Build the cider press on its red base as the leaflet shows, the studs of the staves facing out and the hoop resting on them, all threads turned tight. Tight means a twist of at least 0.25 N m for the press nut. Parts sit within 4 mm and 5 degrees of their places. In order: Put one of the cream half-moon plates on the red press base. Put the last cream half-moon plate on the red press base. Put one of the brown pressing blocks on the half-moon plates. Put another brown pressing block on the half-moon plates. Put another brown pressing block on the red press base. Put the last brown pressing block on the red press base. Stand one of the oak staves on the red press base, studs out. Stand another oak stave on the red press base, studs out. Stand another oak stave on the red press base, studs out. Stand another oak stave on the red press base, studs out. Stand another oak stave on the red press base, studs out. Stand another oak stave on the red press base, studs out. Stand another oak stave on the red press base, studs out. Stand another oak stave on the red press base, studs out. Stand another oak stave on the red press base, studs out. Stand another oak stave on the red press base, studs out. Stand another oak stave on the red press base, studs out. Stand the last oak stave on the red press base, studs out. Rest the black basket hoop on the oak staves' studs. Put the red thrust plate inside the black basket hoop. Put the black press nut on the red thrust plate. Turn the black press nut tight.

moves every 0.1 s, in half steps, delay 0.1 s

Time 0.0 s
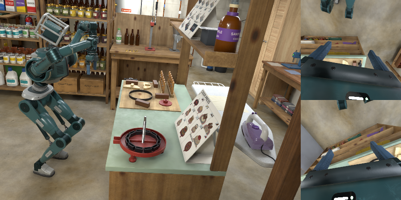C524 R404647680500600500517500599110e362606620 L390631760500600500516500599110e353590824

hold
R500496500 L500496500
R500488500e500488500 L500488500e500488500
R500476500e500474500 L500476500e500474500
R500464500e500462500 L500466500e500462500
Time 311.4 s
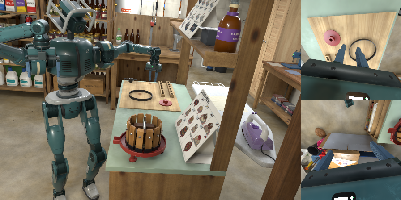C524 R387602516500600500594500534110e316570519 L519652677500600504402499522033e463605722

L520526623496472499500e448508513
L517550610497476500500e461512508
L513580592498478499500e475522504
L511604566498484499500e487530500
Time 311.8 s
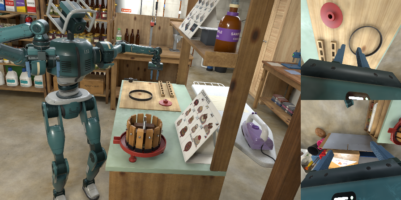C524 R387602516500600500594500534110e317571519 L522660701499600501400499502033e451607725

L507618538498490499500e500534497
L505608516e506536495
L502582504
L501550498
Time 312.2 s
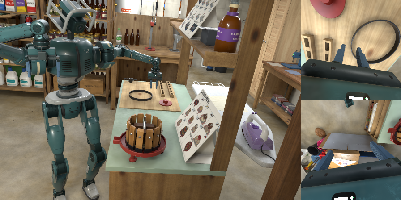C524 R387602516500600500594500534110e316570519 L523682709499600499400499496033e450614725

L500520497
hold
hold
L500500500
L499508502
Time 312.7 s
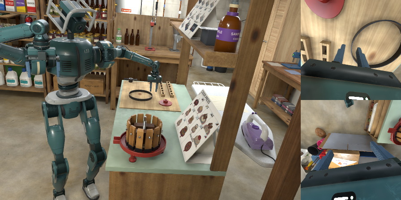C524 R387602516500600500594500534110e316570519 L523687709500600500400500496033e451615725

L496524502
L496536502e507490500
L496542502e513488500
L496540502e510504497
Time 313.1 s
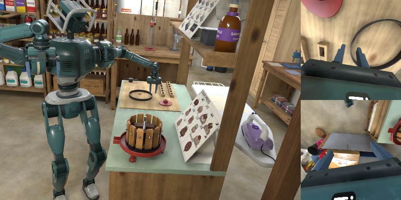C524 R387602516500600500594500534110e316570519 L523691709500600500400500496033e451615725

L499536502
L500526500500500500467
hold
L500502500
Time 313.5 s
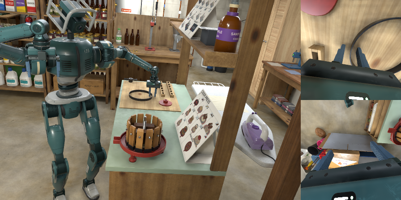C524 R387602516500600500594500534110e316570519 L522699709500600500400500496031e453616724

hold
hold
hold
L500484500
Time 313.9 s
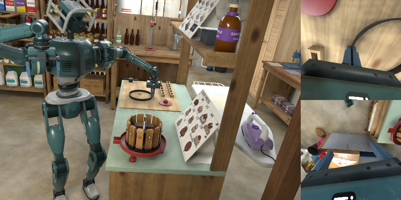C524 R387602516500600500594500534110e316570519 L522699709500600500400500496002e453616724

L500458500
L500424497e488474506
L499392494e485468506
L500376487502498501500e488460506
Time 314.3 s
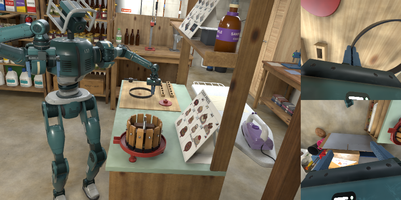C524 R387602516500600500594500534110e316570519 L523691709500600500400500496002e451613725

L499376474500494503500e500460503
L499382454500492503500e510466500
Re500500500 L499392434499488504500e521470496
L497410415499484504500e533476492
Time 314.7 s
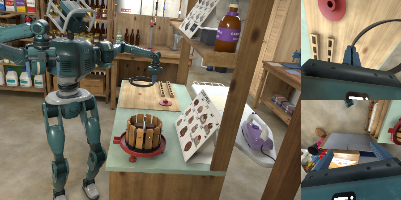C524 R387602516500600500594500534110e316570519 L522665704500600500400500492002e450605726

L497430398499482504500e550482487
L497450385498480506500e564486481
L495466376498478506500e572496477
L496482372498478506500
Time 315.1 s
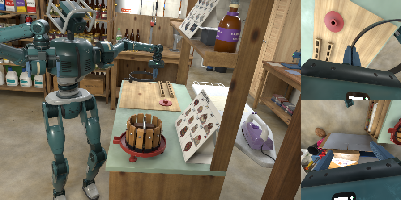C524 R387602516500600500594500534110e317570519 L522649683498600500402498479002e459601724

L497494370498478506500
L495500371497478508500
L496500369497476508500e592504441
L496500369495476506500e591512433
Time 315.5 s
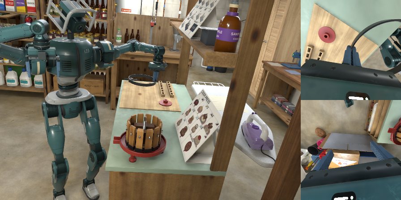C524 R387602516500600500594500534110e316570519 L521647656495600499408495462002e477600716

L496500369495476506500
L497498370496476505500
L497498370496476505500
L497498368495478506500
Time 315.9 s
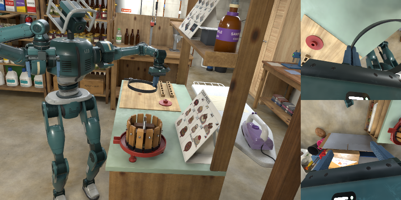C524 R387602516500600500594500534110e316570519 L521647628492600496416492446002e496602700

L497500368494478505500
L499500369495476504500
L497498370495476504500
L499498369495476504500e533502390
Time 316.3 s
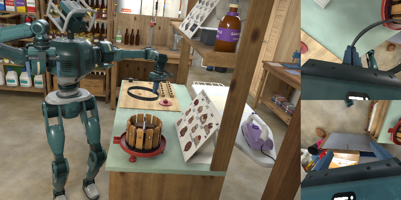C524 R387602516500600500594500534110e316570519 L520647600491599493427488433002e509604678

L499498369495476504500
L501498368493476502500
L500498370493476502500
L501498376493478502500
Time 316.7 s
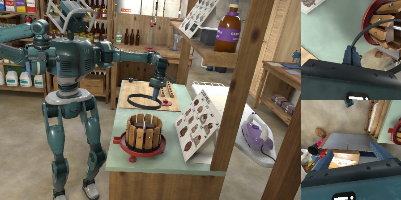C524 R387602516500600500594500534110e316570519 L520647573490599489441486421002e515605653

L501498388493480502500
L501506416493484502500
L503518452
L504520481496496499500
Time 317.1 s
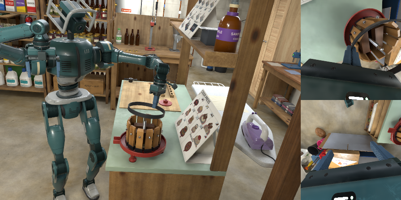C524 R387602516500600500594500534110e316570519 L519648550491598485453483413002e513606632

L505510494
hold
hold
hold
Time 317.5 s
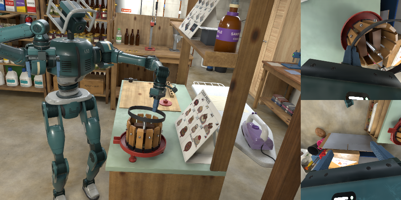C524 R387602516500600500594500534110e316570519 L519651547491598484454482413002e513607630

hold
L498502499509500494500
L494506498521502488500
L491508496522502487500
L495506496518500489500
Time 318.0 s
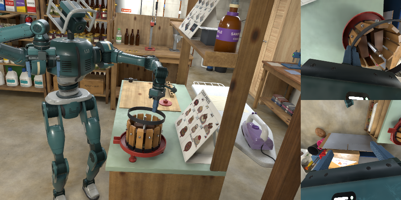C524 R387602516500600500594500534110e316570519 L519651547496600492454491412002e511606626

L498504499514500491500
L500504500510500493500
L498506499508500496500
L498504499508500496500
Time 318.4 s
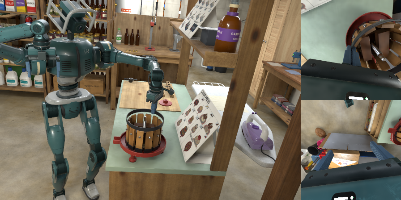C524 R387602516500600500594500534110e316570519 L519653547504600505453506412002e509604619

L498502499508500496500
L498502499508500496500
hold
hold
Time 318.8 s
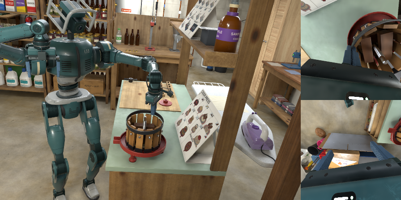C524 R387602516500600500594500534110e316570519 L518654546507599512454514412002e507604615

hold
L500500500500500500512
hold
hold
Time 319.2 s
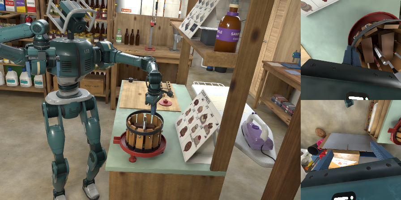C524 R387602516500600500594500534110e316570519 L518654546508599513454515413006e507604615

hold
L502492501
L502472504
L504464521499502502503
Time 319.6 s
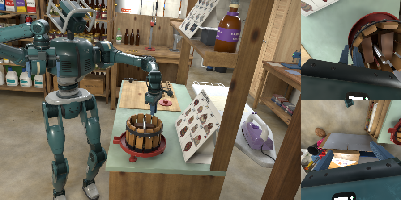C524 R387602516500600500594500534110e316570519 L519653547507599513454515412014e507604615

L510476547499504502500
L519492577497504500504
L526498605496506502500
L529500622498506503505
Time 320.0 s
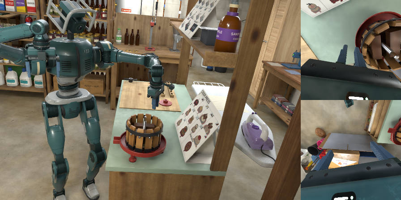C524 R387602516500600500594500534110e316570519 L521648559507599511452513414021e511602625

L529500624498506503500
L527502623498506503505
L529502624498508503500
L529502624498508503504
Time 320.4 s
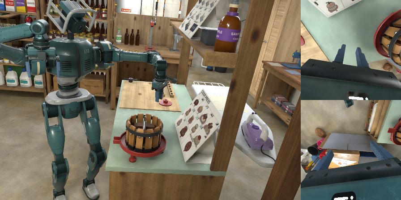C524 R387602516500600500594500534110e316570519 L527649585506600508447510416031e515603652

L529500624498506503500
L529500624499506502505
L530502623499506502500
L530502623498506503505
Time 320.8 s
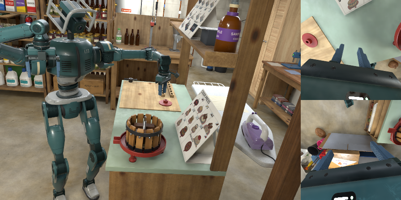C524 R387602516500600500594500534110e316570519 L533649612505600505443507418040e510604678

L529500624498508503500
L529500624496508502504
Re500498500 L530500623499506502500e443502572
L530500623499506502505e446506562
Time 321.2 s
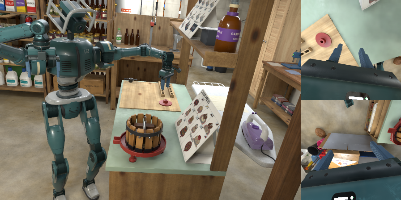C524 R387602516500600500594500534110e316570519 L540649638503600503438504421049e498603698

L530502623498506503500e448506553
L529512622498506503504
L528526619499506502500
L525552606499506502503
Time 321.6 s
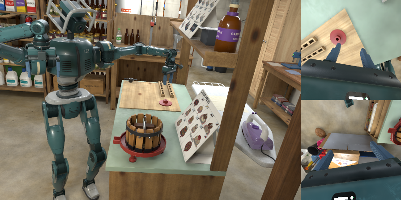C524 R387602516500600500594500534110e316570519 L546651664501600500435501424058e487604709

L521580588499506502500
Re500500500 L516602562e488508509
L509614534e503510500
Re500504500 L504604515e509510494
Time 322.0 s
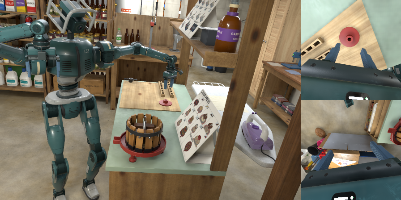C524 R387602516500600500594500534110e316570519 L549669681499600499432499426061e482604713

L499578504
L500546500
hold
L500504500
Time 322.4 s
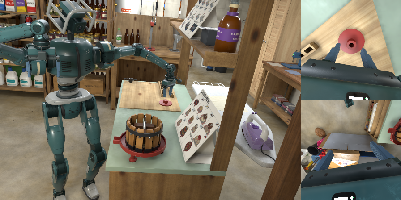C524 R387602516500600500594500534110e317571519 L550684682499600500432499427061e484605711

hold
hold
L496516499
L492534501
L492544501500502500500
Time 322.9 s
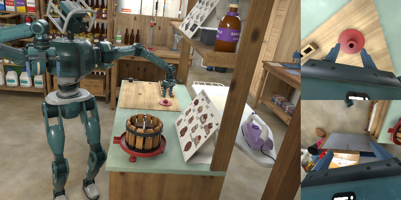C524 R387602516500600500594500534110e317571519 L549685682499600500432499427061e484605711

L494544501
L497542500
L500534500501500498460
L500520500500500497460
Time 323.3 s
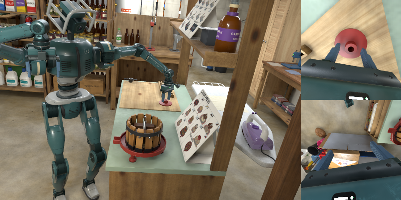C524 R387602516500600500594500534110e317571519 L548694682499600500431499427061e486605710

L500506500498500499460
L500500500500500500460
L500500500500500500461
hold
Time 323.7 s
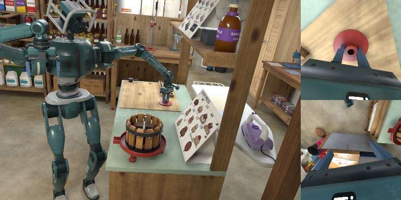C524 R387602516500600500594500534110e317571519 L548697682500600500431500427035e487605709

L500494500
L500472500e488504509
L501440498e478498519
L499402494e473492522
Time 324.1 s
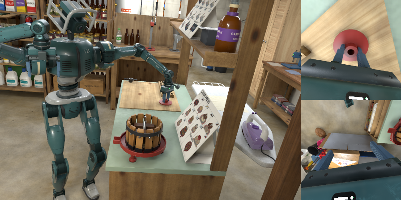C524 R388601517499600500594501535110e316570519 L548693682500600500431500427035e486606710

L498376493e470494523
L495364484500498500500e478494516
L492368471500494500500e491494508
L487378450500492500500e504494498
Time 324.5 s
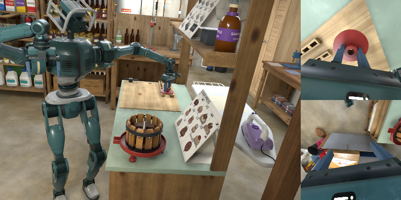C524 R387601517500600500594500535110e316570519 L547668680500600500432500426035e480604714

Re502500501 L482388434500490500500e517496488
L479404412499488502500e533498480
L473422397499484502500
L468442383500482500500
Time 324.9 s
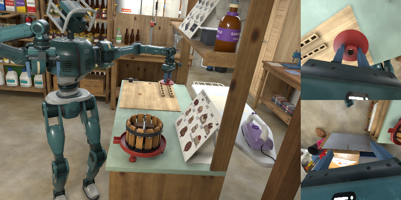C524 R387602516500600500594501534110e316570519 L543647665500600500439500421035e483603712

L465460376500480500500
L465478374499480502500
L467488375499480502500
L465494374499480502500
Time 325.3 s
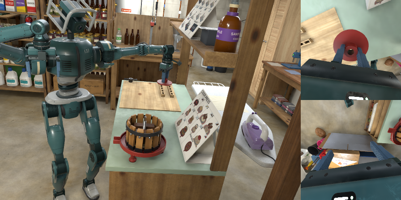C524 R387602516500600500594501534110e316570519 L537640639500600500451500413035e494602702

L465496374500480500500
L463496372500480500500
L464496375499480502500
L465496374499480502500
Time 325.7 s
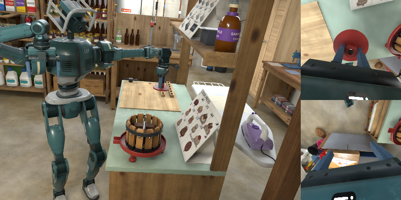C524 R387602516500600500594501534110e316570519 L529640612500600500465500406035e506602685

Re500502500 L467496375500480500500e535494391
L465496374500480500500
L465494374498480499500
L465496374498480499500
